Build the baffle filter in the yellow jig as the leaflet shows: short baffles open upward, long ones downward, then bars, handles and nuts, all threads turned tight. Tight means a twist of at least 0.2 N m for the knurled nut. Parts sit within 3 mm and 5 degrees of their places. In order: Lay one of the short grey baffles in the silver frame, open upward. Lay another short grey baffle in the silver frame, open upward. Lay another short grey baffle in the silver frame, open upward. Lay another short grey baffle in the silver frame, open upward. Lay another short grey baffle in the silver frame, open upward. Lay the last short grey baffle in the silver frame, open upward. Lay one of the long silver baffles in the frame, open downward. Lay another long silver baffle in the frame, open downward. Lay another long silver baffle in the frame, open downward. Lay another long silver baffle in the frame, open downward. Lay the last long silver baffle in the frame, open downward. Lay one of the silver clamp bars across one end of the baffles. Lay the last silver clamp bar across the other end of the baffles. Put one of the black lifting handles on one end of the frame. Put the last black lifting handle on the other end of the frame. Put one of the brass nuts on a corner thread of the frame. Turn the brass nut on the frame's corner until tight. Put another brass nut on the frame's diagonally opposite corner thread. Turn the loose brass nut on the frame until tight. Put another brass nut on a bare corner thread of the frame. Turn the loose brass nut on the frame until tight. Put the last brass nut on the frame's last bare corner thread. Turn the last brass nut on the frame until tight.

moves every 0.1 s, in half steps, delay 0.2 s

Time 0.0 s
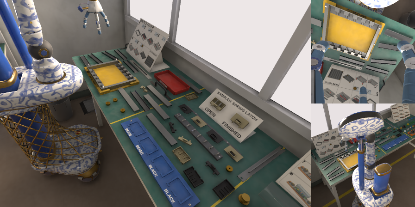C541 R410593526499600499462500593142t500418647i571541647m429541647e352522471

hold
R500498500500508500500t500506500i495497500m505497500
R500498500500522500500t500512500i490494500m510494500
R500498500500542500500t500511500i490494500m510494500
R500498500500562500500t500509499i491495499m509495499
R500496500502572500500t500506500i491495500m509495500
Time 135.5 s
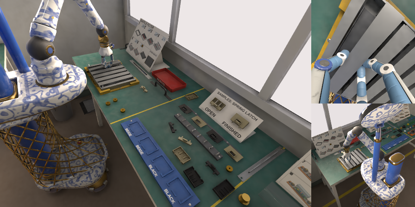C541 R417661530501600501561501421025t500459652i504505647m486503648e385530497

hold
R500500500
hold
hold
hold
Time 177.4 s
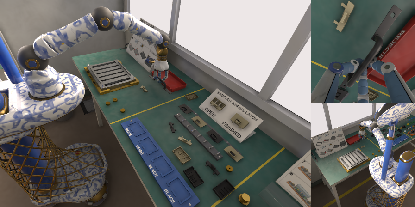C541 R509652479501600500578499562000t500492646i506503646m495503646e441558449

R361496506498410502500
R359498506498408502500
R359500506498408502500
R361500506498410502500
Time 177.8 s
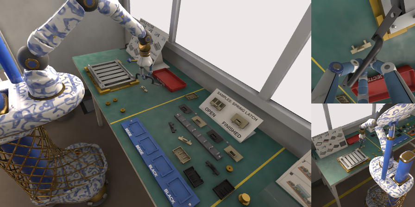C541 R479649480501600500523499597000t500492646i506503646m495503646e426535443

R369500504498414502500
R381502505498422502500
R412508504498442502500
R444510503498464502500
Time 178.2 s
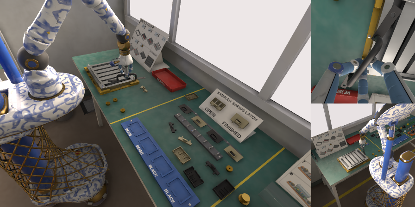C541 R452649481501600500462500593000t500492646i506503646m495503646e416525440

R474508502498482502500
hold
hold
hold
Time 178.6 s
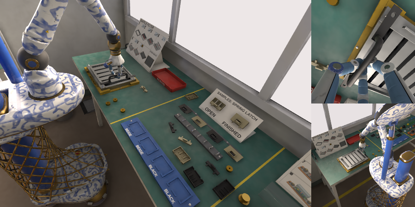C541 R444651481501600500447501585000t500492646i506503646m495503646e414524440

R500504500498498498500
R498506502493496497500
R498508502495496497500
R498508500
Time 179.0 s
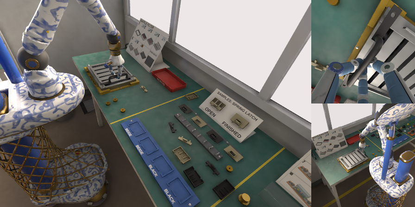C541 R444651481501600499446502584000t500492646i506503646m495503646e414525441

R500506498
R500506500
R502506500
R502504498
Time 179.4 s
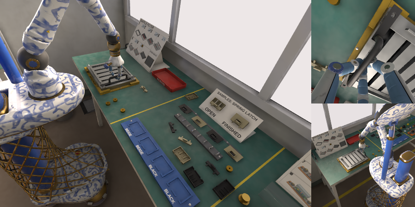C541 R444653481502600497445504583000t500492646i506503646m495503646e414526443

R500502500
R496502503
hold
R500502500
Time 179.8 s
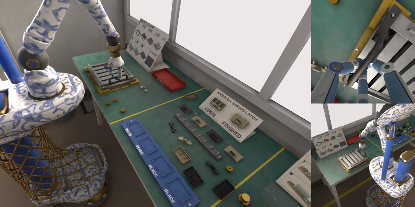C541 R444654481502600497445504583000t500492646i506503646m495503646e415526443

R502504500
R502506500
R500508498
R500510498
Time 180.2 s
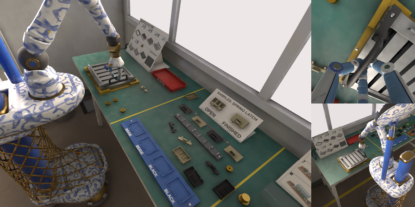C541 R444655482502600497445504583000t500492646i506503646m495502646e415526444

R500510500
R500508500
hold
hold
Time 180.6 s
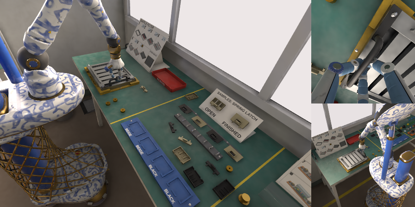C541 R444657482502600497445504583000t500492646i506503646m495502646e416527445

hold
Rt500507496i490495493m512494492
Rt500499498i499500497m502499496
Rt500490500i509506500m491506499
Rt500487501i512508501m487508501
R500500500
hold
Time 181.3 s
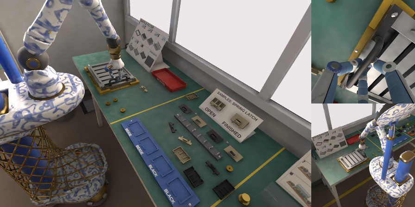C541 R444657481502600497445504583002t500489645i508504645m493503645e416528445

hold
hold
R500490500
R500474500
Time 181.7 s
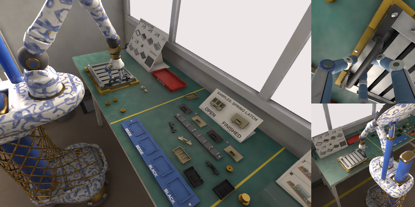C541 R444657481502600497445504583026t500478646i519511646m482510647e416528445

R500456500
R498446500
R505452503500514502500
R511470508500538502500
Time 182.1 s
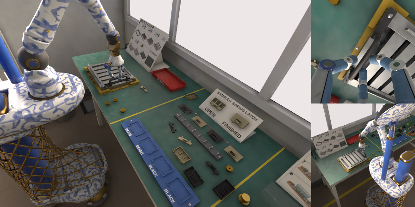C541 R444651482503600497445504583027t500478646i519511646m482510647e414525443

R521484515501560504500
R523492519501576504500
R525494520503586504500
R527496520505590503500
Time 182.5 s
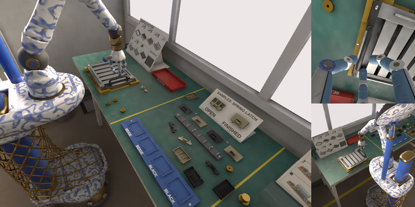C541 R447645484500600497473503596027t500478646i519511646m482510647e411523441

R527498520504590501500
R527498520504588501500
R525500520504588501500
R525500520504590499500
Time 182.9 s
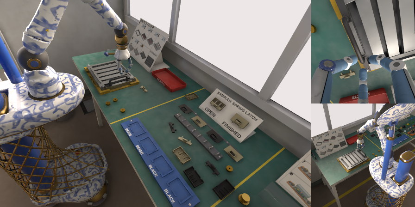C541 R452644488497600500538501593027t500478646i519511646m482510647e412525446

R525498520504590499500
R525498520506588499500
R527500518506588497500
R527500520504588497500
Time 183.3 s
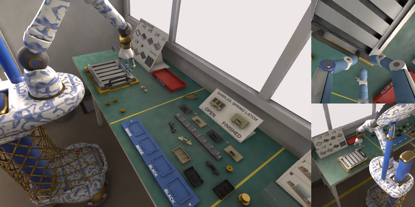C541 R458644493498600504586499551027t500478646i519511646m482510647e412527450

R523500521504590497500
R524500523503590495500
R525500520503588495500
R526502522503588495500
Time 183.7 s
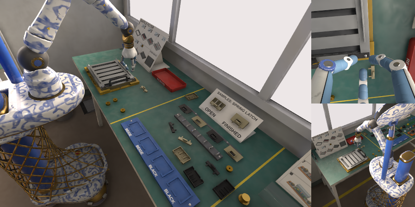C541 R463644497503600506599497487027t500478646i519511646m482510647e410529456

R526504522501590496500
R524506523501590496500
R523508521499584496500
R523510519499578496500
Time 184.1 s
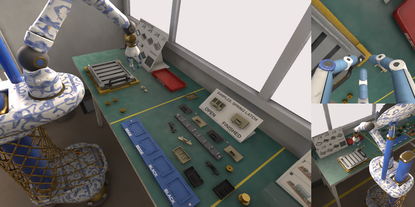C541 R469645502509600502571495430027t500478646i519511646m482510647e408533465

R519514515499564496500
R512516510499544496500
R507514505499524496500
hold
